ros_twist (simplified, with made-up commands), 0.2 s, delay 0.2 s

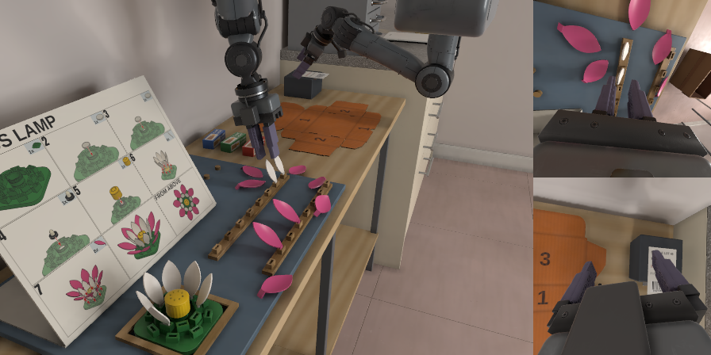R 494 -309 133, 60 -11 -79, 27 -90 33, 94. L 282 313 100, -25 -2 -97, -97 -8 25, 23. Base. Camera -158 1121 512, 43 -78 -46, -88 -48 0

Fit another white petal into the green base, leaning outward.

right_twist: {linear: {x: 0.000, y: 0.000, z: 0.000}, angular: {x: 0.00, y: 0.00, z: 0.00}}
right_gripper: {position: 0.094}
left_twist: {linear: {x: -0.015, y: 0.000, z: -0.060}, angular: {x: 0.00, y: 0.00, z: 0.00}}
left_gripper: {position: 0.023}
cmd_vel: {linear: {x: 0.000, y: 0.000}, angular: {z: 0.00}}
